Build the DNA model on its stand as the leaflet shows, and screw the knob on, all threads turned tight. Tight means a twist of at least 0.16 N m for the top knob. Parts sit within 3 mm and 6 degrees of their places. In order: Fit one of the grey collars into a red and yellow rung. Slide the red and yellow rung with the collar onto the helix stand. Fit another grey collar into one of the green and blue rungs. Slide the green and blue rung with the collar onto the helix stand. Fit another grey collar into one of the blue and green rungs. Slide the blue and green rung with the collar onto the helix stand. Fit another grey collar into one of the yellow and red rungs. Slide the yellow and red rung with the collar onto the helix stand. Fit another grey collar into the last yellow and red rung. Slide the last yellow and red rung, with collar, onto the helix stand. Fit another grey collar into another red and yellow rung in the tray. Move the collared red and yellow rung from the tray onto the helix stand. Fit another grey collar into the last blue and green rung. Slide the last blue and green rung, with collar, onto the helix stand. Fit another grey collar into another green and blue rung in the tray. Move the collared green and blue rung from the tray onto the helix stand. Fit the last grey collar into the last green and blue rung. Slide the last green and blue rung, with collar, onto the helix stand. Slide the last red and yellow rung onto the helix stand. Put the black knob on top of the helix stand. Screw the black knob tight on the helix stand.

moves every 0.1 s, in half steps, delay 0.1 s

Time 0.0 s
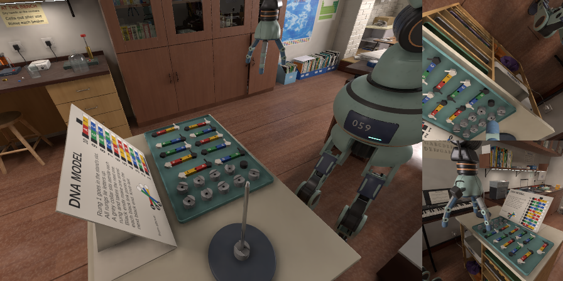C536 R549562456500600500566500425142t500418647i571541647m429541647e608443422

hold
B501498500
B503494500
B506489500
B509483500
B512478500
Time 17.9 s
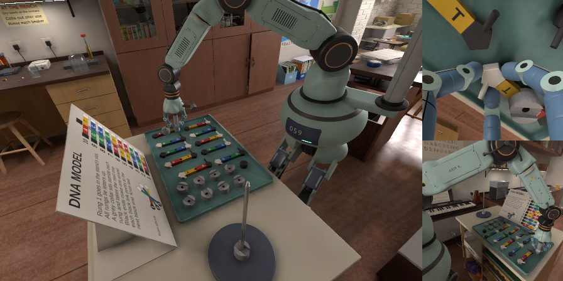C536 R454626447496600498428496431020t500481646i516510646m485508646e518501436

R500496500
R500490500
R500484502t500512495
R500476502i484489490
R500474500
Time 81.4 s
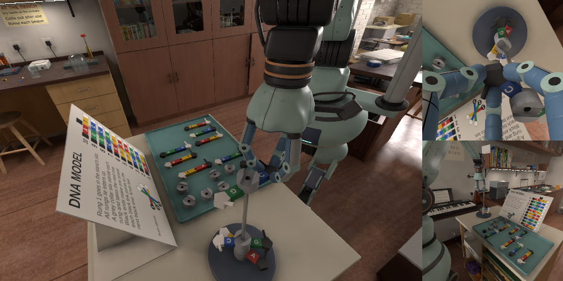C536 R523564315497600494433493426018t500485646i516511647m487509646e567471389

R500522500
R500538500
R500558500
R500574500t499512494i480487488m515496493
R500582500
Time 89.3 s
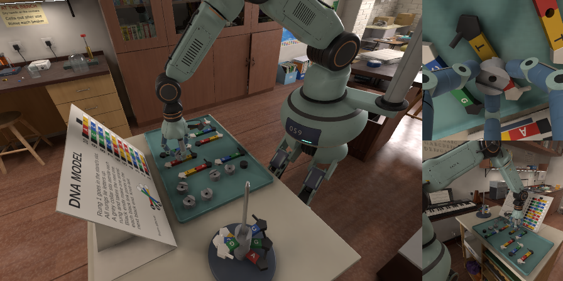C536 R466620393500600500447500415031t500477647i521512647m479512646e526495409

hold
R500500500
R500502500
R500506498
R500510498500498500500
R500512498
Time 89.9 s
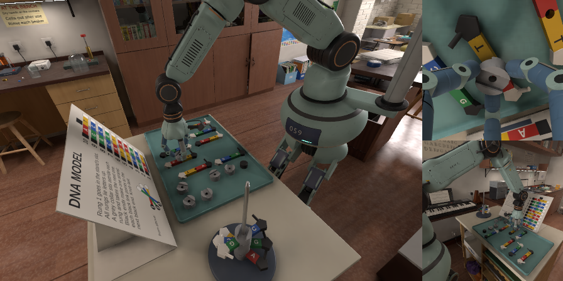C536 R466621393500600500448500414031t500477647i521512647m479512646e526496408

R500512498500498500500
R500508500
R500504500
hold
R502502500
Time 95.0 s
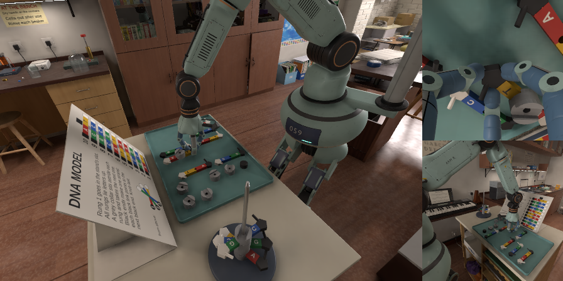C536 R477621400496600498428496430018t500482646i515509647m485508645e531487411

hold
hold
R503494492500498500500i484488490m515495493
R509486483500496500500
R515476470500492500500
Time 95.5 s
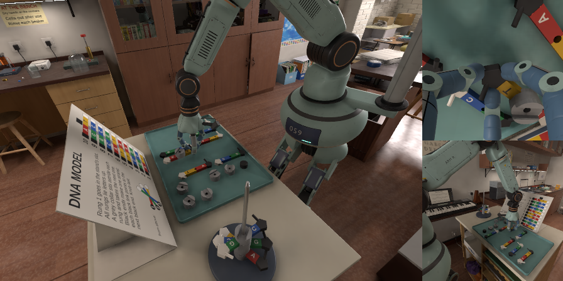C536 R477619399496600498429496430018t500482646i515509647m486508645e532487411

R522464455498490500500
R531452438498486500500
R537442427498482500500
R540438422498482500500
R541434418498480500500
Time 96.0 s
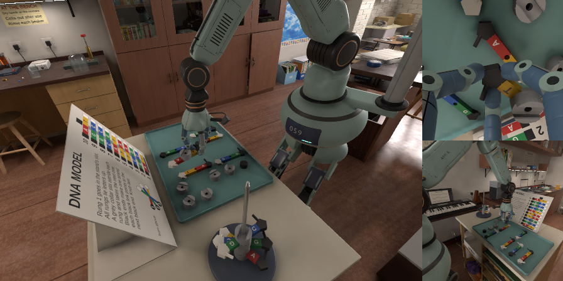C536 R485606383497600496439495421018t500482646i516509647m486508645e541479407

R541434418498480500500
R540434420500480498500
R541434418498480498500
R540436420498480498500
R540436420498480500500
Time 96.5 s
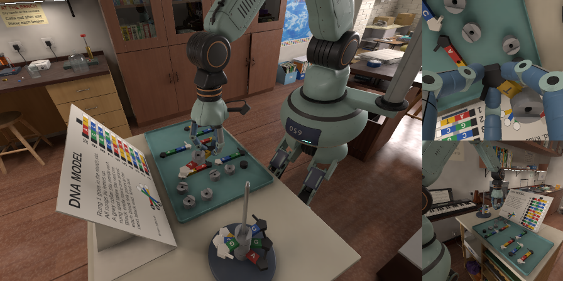C536 R497588360498600495455495411018t500482646i516509647m486508645e554471402

R541434418498480500500
R541434418498480498500
R540436420498482498500
R540436420498482498500
R538438421498480498500
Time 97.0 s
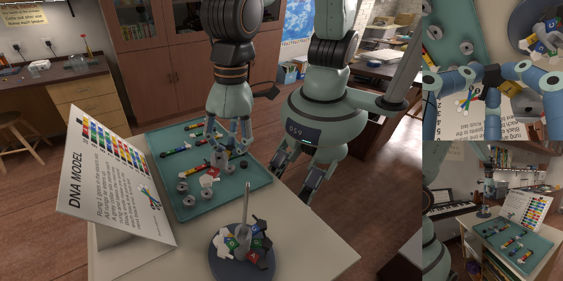C536 R508570337499600494472494404018t500482646i516509647m486508645e562468399

R535448429498482498500
R531460440498486500500t501511495i483488490m514496493
R522474455498490500500
R516484468498492500500
R507496483
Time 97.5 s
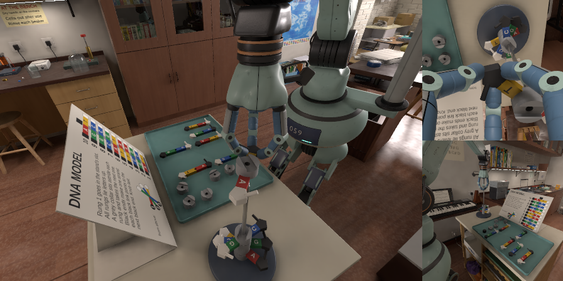C536 R516559321501600494485494401018t500482646i516508647m486509645e565470393

R503502494
R500504498
hold
R500500500
hold
Rt501511495i482489489m513495493
R500504500500504500500
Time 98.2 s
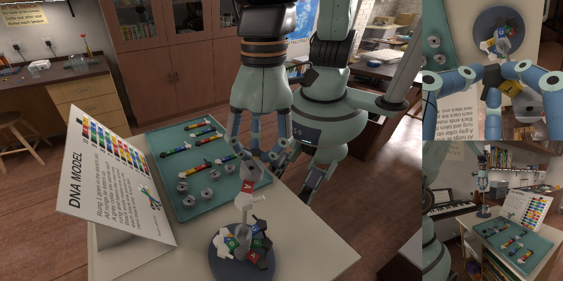C536 R517559320501600493486493401018t500482646i516508647m487509645e565470392

R500506500500510500500
R500508500
R500508500500504500500
R500510500
R500512502
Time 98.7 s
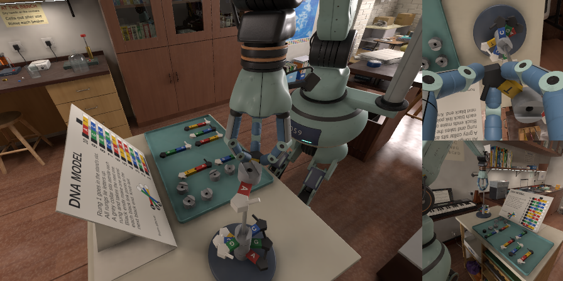C536 R517561320500600493481493402018t500482646i516509647m486509645e565470392

R497512504t501511495i481489489m512495494
R499512504
R502508500
R504504499t501511496
R500502500t501511496
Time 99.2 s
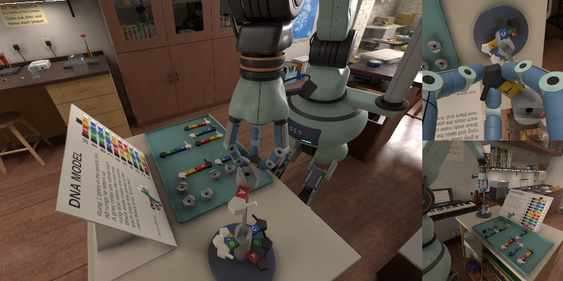C536 R517564320500600493481493402018t500483646i516509647m486509645e564471391

R496502501t501510496i482488489
R498502498t501511495
R503500496t501511495m512496494
R500500498t501511495
R496502501t501511495
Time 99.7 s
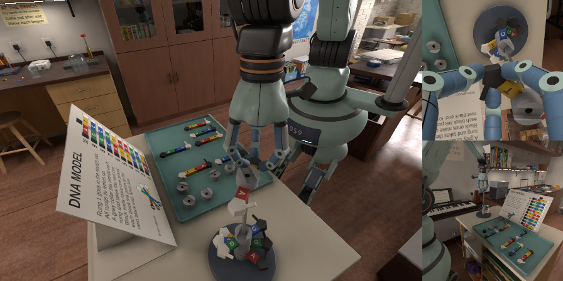C536 R517564320501600493481493402018t500483646i516509647m486509645e564471391

R498502502t501511495
R502502500t501511495
Rt501511495
Rt501511495
Rt501511495
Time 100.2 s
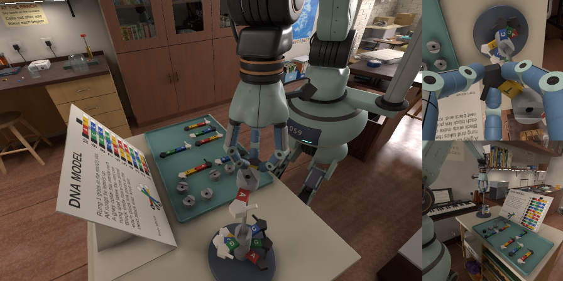C536 R517564320500600493481493402018t500483646i516509647m486509646e564471391

Rt501511495
R500502500t501511495
R500504500t501511495
R500510500t501511495
R500524500t501511495
R500538500t501511495
R500560502t501511495
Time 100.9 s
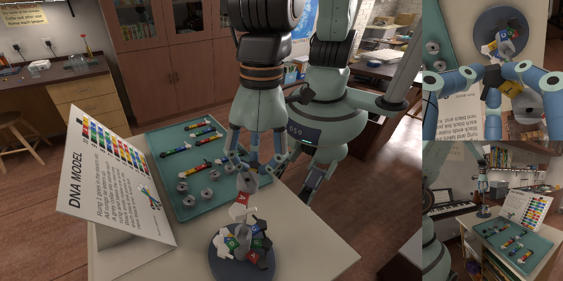C536 R517566320501600493481493402018t500483646i516509647m486509646e564472390

R500580502500498500500t501511495
R500590500t501511495
R500590500t501510495
R500584502t501511495
R500572502t501511495
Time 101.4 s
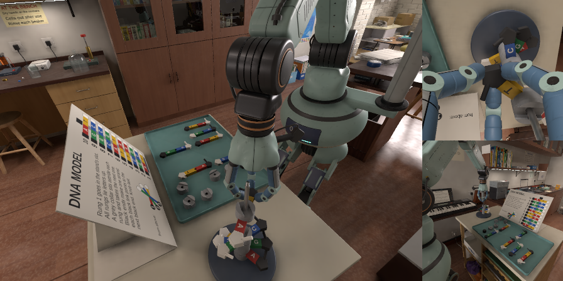C536 R517589320501600494482494402018t500483646i516509647m486509646e559479384

R500550500t501510495i481488488
R500530500t501510495
R500516502t501510495
R500510502t501510495
Rt501510495
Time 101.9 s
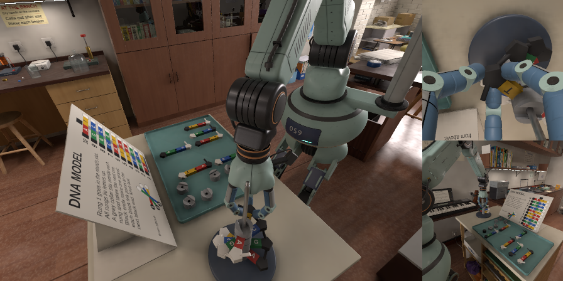C536 R517601320501600493482494402018t500483646i516509647m486509646e556484381

Rt501510495
Rt501510495
R500500500t501510495
Rt501508497i485490492m509497496
Rt500503499i495497498m503499499
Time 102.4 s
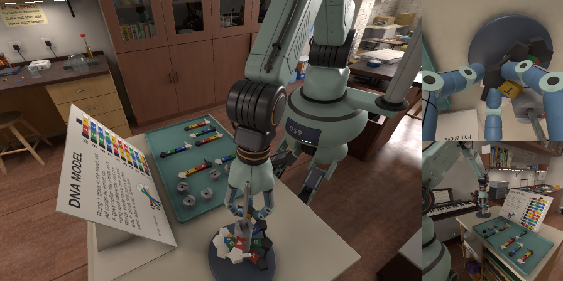C536 R517601320501600493482494402018t500483646i516509647m486509646e556484380

R500498500t500499500i501501500m499501500
R500496500t500497500i503502500m497502500
R500494500t500495500i504502500m496503500
R500488500t500487500i510505499m489506500
R502478502t500490500m490504500
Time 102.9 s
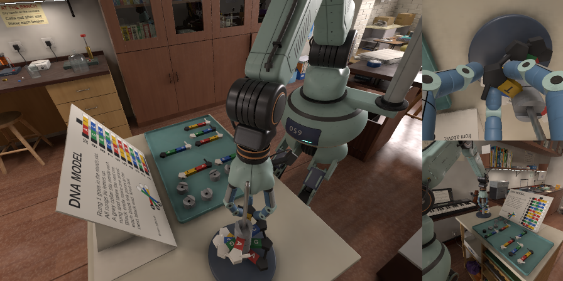C536 R517601320501600493482494402025t500480646i519511647m483511646e556484381

R502462511i506503500m493503501
R501450520500504500500i502501500
R492452537500518500500
R477460551502536500500
R451474559502556498500
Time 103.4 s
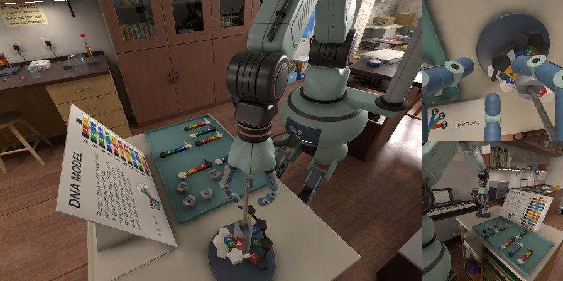C536 R516590325500600493476493403044t500470646i527515647m474515647e559477387

R433492561502572498500
R418506561504584499500
R415516556504586499500
R416534554502584498500
R418548553502582498500
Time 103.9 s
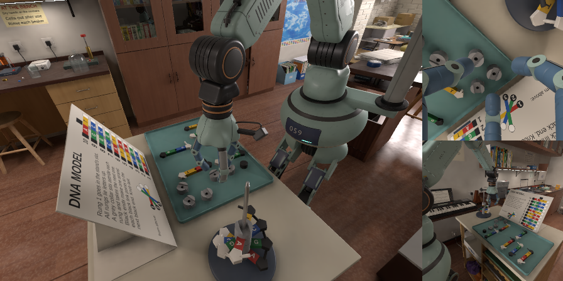C536 R500588340498600496425496434044t500470646i527515647m474516647e553477393

R420562549502578498500
R427570546502572498500
R436572542500564498500
R445570535500554500500
R463564524500538500500
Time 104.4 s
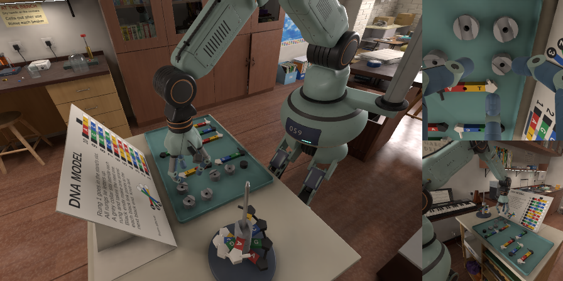C536 R477606355500600500400500508044t500470646i527515647m474516647e537491393

R480554513500522500500
R489536506
R498522502500502502500
R500510500
hold
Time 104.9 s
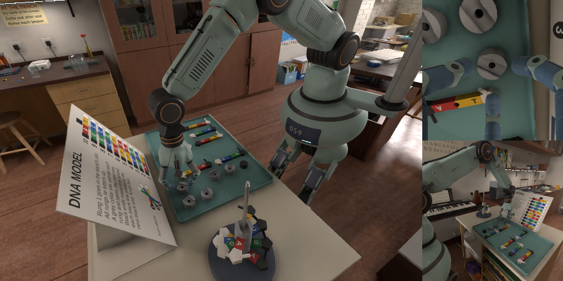C536 R471618358500600500404500528044t500470646i527515647m474516647e531500392

hold
hold
R502510498
R502522498
R500526498
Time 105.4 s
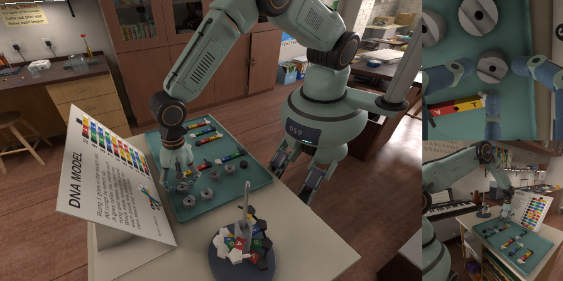C536 R472620358500600500404500528044t500470646i527515647m474516647e530501392

R498522498
R500514500
hold
hold
hold
Rt500504500i496498500m505497500
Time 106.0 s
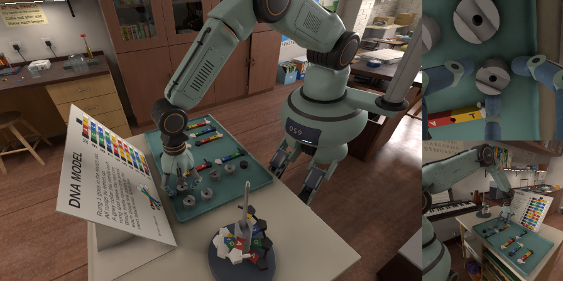C536 R472624358500600500404500528044t500470646i527515647m474516647e529504391

hold
Rt500504500i496498500m505497500
Rt500504500i496498500m505497500
Rt500504500i496498500m505497500
Rt500504501i496497500m505497500
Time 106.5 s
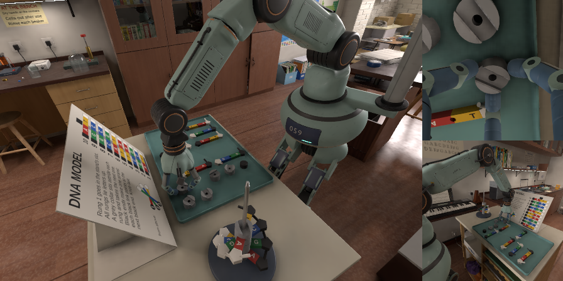C536 R472624358500600500404500528034t500475646i523513647m479512647e529504391

Rt500501500i498499499m503498499
Rt500504498i494497497m507496496
R500496500
R500490500m506496497
R501480506500504500500m505497498
R501472516500510500500
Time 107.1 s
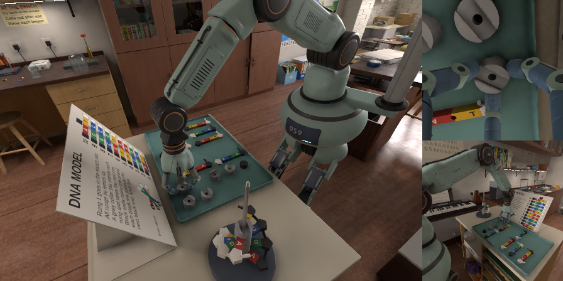C536 R472623358500600500404500528031t500476646i521512646m481511646e530503392

R502470535500518500500
R505476556500530498500
R505484578500544498500
R506494594500552500500
R507500603502556500500
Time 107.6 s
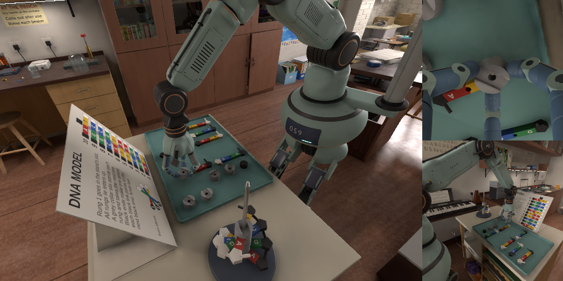C536 R472617368500600500411500545031t500476646i521512646m481511647e531495398

R508500605502558498500
R508500605500558498500
R508500605500556500500
R507500603502556500500
R507500603502556500500
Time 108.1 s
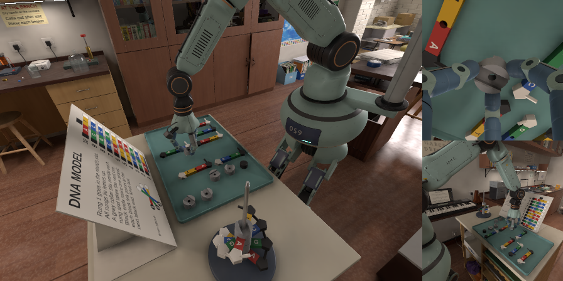C536 R474617396500600499447501585031t500476646i521512646m481511647e531488411

R507502603500556500500
R507502603500556500500
R506500605502558498500
R507500603502556498500
R507502601502554500500
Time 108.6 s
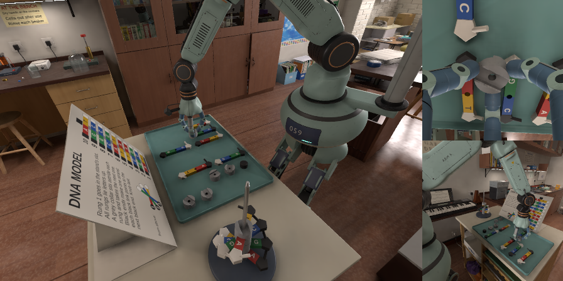C536 R476617428500600500505500600031t500476646i521512646m481511647e530485425

R508504595500552500500
R505508576500542500500
R503512555502530500500i496497498
R502512535502518500500
R501510516502508500500
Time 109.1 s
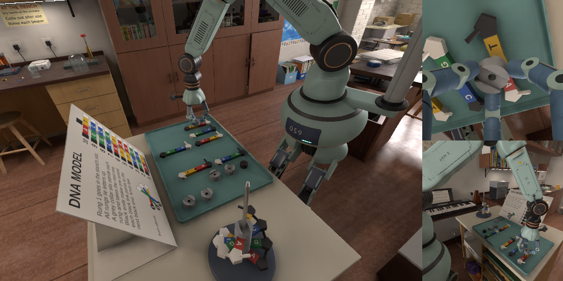C536 R478618451500600499546501589031t500476646i521512646m481511647e528485436

R499508504
hold
hold
hold
R504502499500502500500
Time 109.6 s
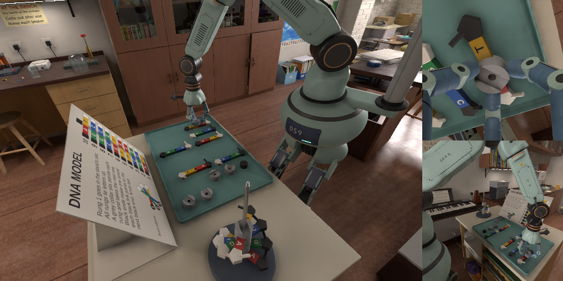C536 R478620453500600500549500587031t500476646i522512646m481511647e527486437

R507504497
R505508497500502500500
R502510498
R500510500
R500506500
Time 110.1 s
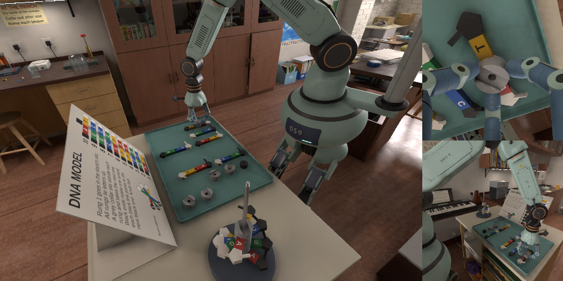C536 R479622452500600500550500586031t500476646i522512646m481511647e527487437

R500504500
hold
R500500500i496498499m504497498
Rt500503499m503498499
Rt500502499i497499499m502498499
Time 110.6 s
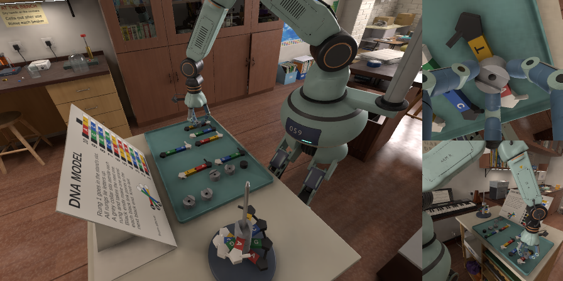C536 R479623452500600500550500586031t500476646i522512646m481511647e527488437

Rt500501500i499499500m501499500
Rt500499500i501500500m499500500
Rt500497500i503501500m498501500
hold
hold
Ri499500500m497502500
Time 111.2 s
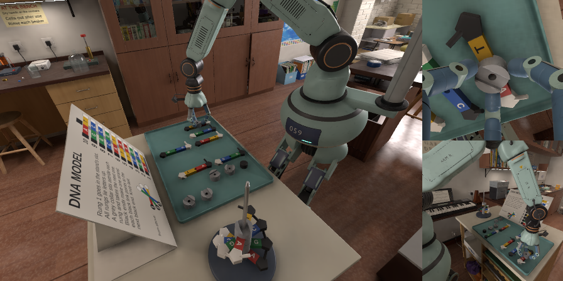C536 R479623452500600500550500586036t500473646i524513646m479512647e527488437

R500492500i499500500
R500484500500502500500
R492478497500508500500
R483474493500514498500
R468480484503528496500i500501500
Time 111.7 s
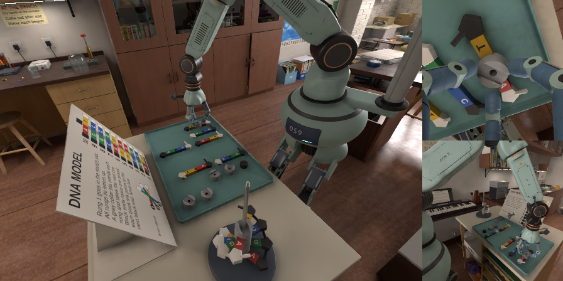C536 R478619452500600500554500584038t500473646i523513646m476514647e528486437

R457490478503538496500
R457506480503538496500
R464520484501530496500
R477532490500516498500
R490538496500506500500
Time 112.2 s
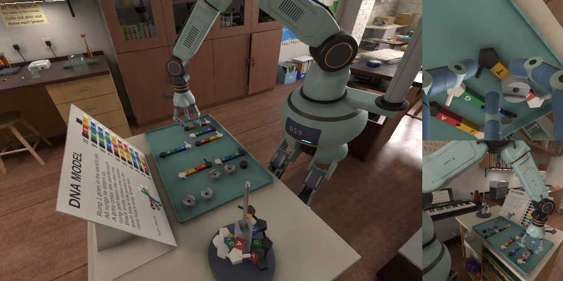C536 R468620447504600501576496565038t500473646i523514646m476514647e524491435

R496532497
R498520498
R500510500
hold
hold
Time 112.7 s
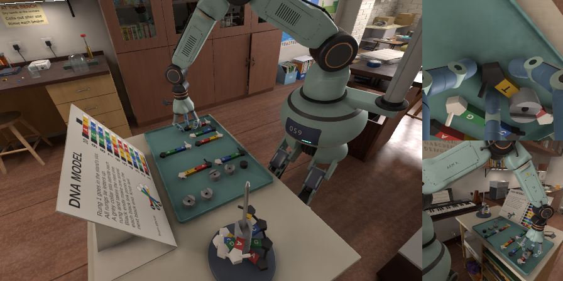C536 R467626447504600501577496564038t500473646i523514646m476514647e520496435

hold
Rt500504500i496497500m505497499
hold
Rt500504500m505497500
Rt500504500i496498500m504498500
Rt500504500i496498500m504498500
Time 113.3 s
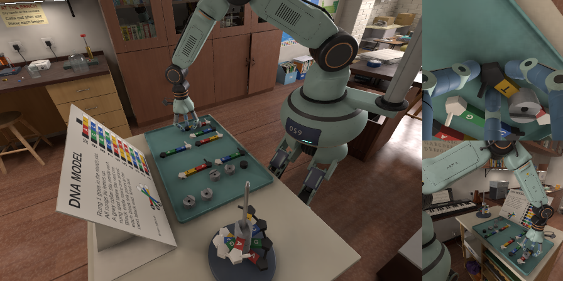C536 R467626447504600501577496564030t500477646i520512646m480512646e520496435

Rt500504500i496498500m504497500
Rt500504500i496498500m504497500
Rt500499500i500499500m504497500
Rt500503499i496497498m504498498
Rt500508496i490494494m510496494
Rt500513494i484491491m515493491
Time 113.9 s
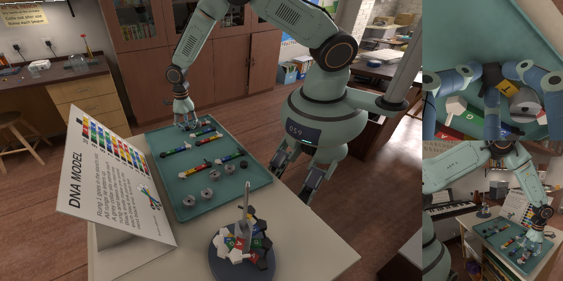C536 R467626447504600501577496564022t500480647i517510647m485508647e521496435

Rt500513494i483490491
R500496500i484490491
R500490500t500511495
R500484500
R500476500
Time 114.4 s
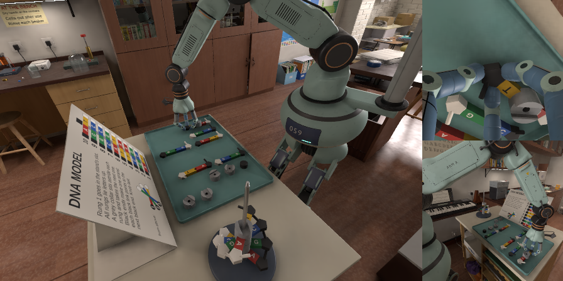C536 R467625447504600501577496564018t500482646i516510646m486507645e521496435

R500474500
R500480500
R500488500
R500494500
hold
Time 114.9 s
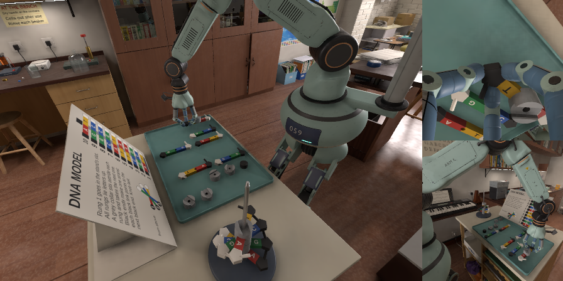C536 R467620447504600501577496564018t500482646i516510646m486507645e523492434

Ri484489491m514495493
hold
R503498494500496500500
R504494487500488500500
R509486471500472500500
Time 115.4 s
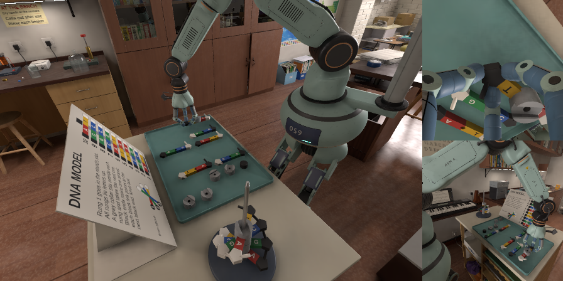C536 R467619446504600501576496565018t500482645i516509646m487508645e523492434

R514478456502454500500
R521468437502436500500
R528460420500420498500
R532454408500406498500
R533452404500402500500
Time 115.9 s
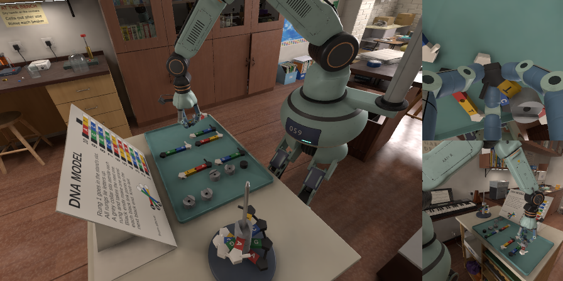C536 R472612432502600504536496593018t500482645i516509646m487508645e530485426

R533452404500402500500
R533452404500400500500
R531452404500402500500i484488490m514496493
R531452404500402498500
R533452402500400498500
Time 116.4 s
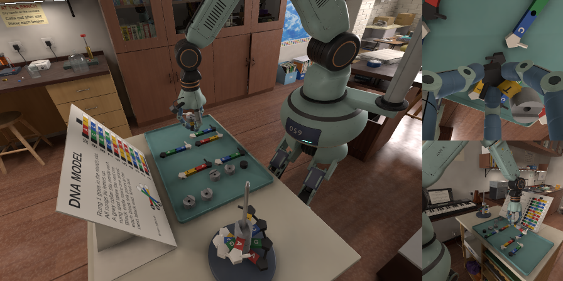C536 R480599406497600505445494584018t500482645i516509646m487508645e543474415

R533452404498400500500
R532452406498402500500
R530452406498402500500
R531452404498400500500
R531450402498398500500
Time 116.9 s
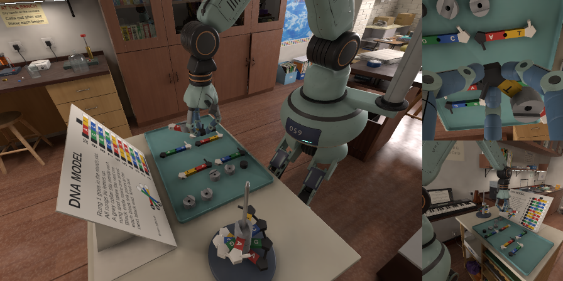C536 R489586379494600500400494504018t500482645i516509646m487508645e555468408

R531452404500400498500t501511495m513496494
R531450404498400500500
R531452404498400500500
R531450404498400498500
R531452404498400498500
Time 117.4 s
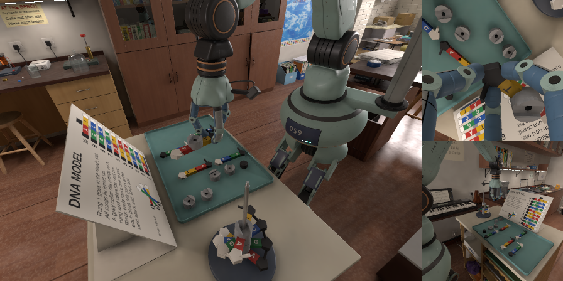C536 R498572352497600495440494420018t500482645i516509646m487508645e560467403

R528454405498402500500
R528458409498408500500
R526466421498420498500
R521478437498434498500
R514488456498452500500t501510495i483489490m512496494
